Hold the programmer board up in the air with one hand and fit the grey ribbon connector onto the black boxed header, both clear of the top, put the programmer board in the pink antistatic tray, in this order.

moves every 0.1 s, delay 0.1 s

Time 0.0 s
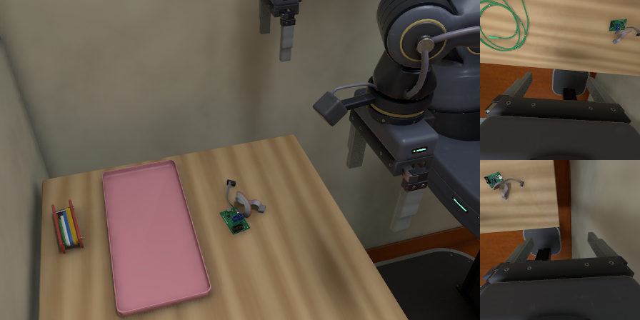C541 R515616471500600500472500596110e584538503 L542615364500600500473500596110e618538358

R501499500 L501499500
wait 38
R497508494500504500460 L495506505500506500460
R493517486500508499460 L488513511500513500460
R487528477500513498460 L478521517500520500460
R484534472500516498500 L473525521500525500460
R483539469500518498460 L471528524500529501464
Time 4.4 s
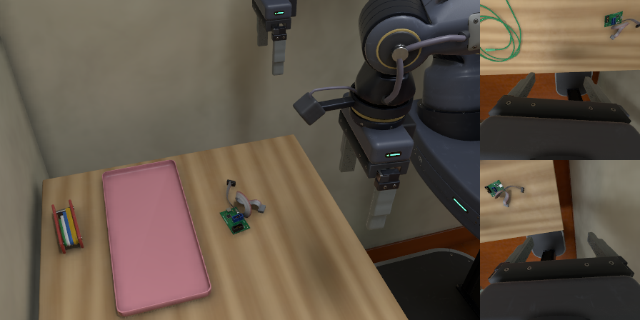C541 R511625464502600500486500599099e573542497 L535621369501600500494500600084e607542359

R482538469499519498460 L471528524500529501500
R483537470499518498460 L471527523500528501500
R483537470500518498464 L471528524500529500500
R485534472501516499500 L471528525500529500500
R488527478500513499500 L471527524501528501500
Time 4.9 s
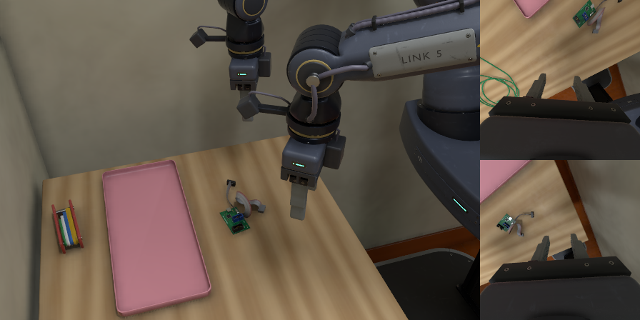C541 R501646447507600499520500598028e555552484 L519637382501600500546500589056e587552362

R492519484500509499500 L471528524501529501500
R496511492500505500500 L471529523500529501500
R499504497 L472532523500527501500
L475534521500524501500
L484537514500516501500
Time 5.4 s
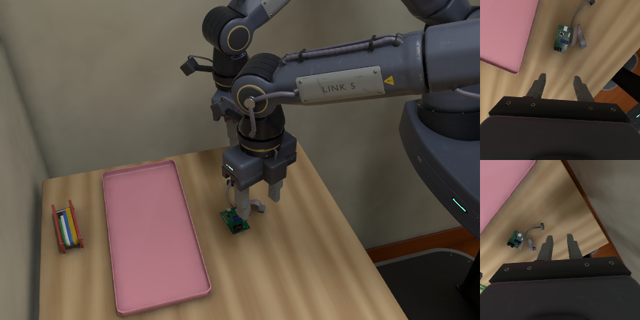C541 R498654442508600498531499595028e551556479 L503653395500600500585499553056e570569369

L493535506500508501500
L498526501
L500515500
L502506500
hold
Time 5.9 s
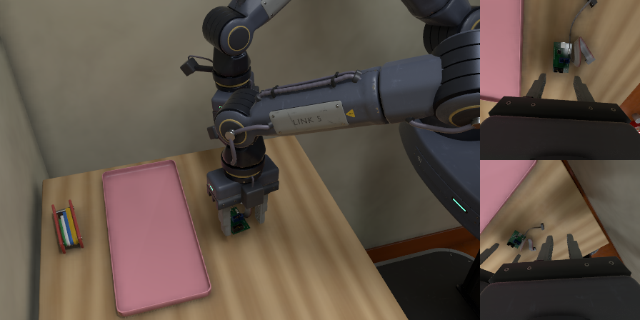C541 R498654442507600498531500595028e551556479 L499667398500600500590500543056e566576370

hold
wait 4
R502498500
L501498499
hold
hold
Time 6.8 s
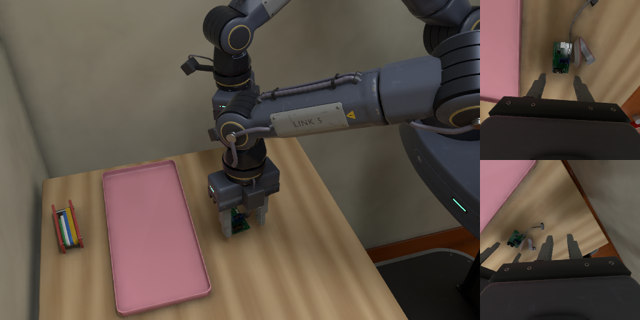C541 R498653442507600498531500595028e551556479 L500667398500600500590500544056e566576370

hold
L501500501500500500487
L501501501
L501502501
L501504500
L501504500
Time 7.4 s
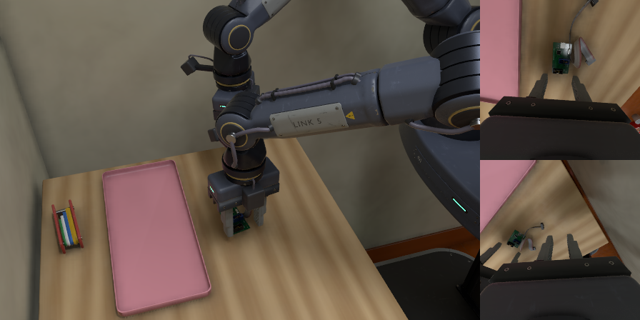C541 R498653442507600498531500595028e551556479 L500668398500600500590500544043e565576370

L501504500
L501504500
L501504500
L501503500
L501502500
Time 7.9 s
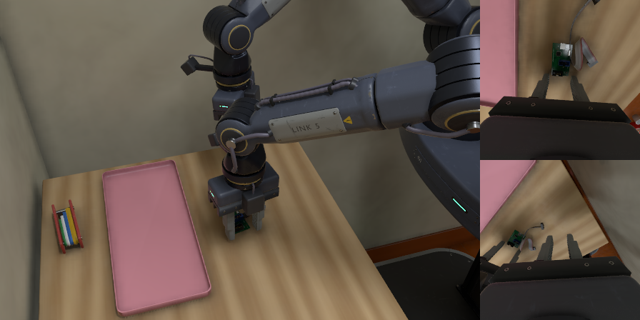C541 R498653442507600498531500595028e551556479 L500671398500600500590500544043e565577370

L501502499
hold
L501501500
hold
L501501500
